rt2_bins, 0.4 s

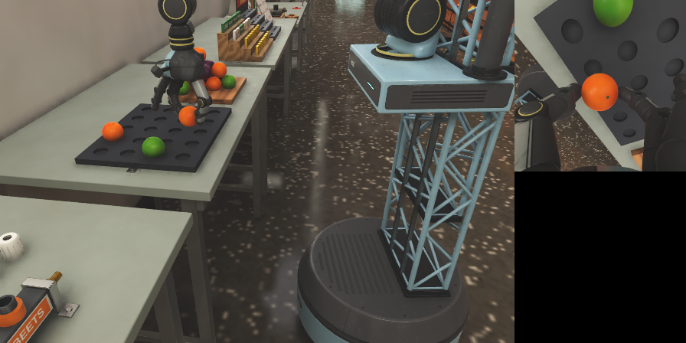R 639 68 918, 1 0 -100, 77 -64 0, 52, tips 0 -39 176, 30 112 167, 0 35 178, -30 111 167. Camera 448 1068 1318, 1 -86 -51, -100 0 -2

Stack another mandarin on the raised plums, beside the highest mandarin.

0 136 50 155 128 128 128 194 128 128 128 128 120 133 128 128 128 128 120 133
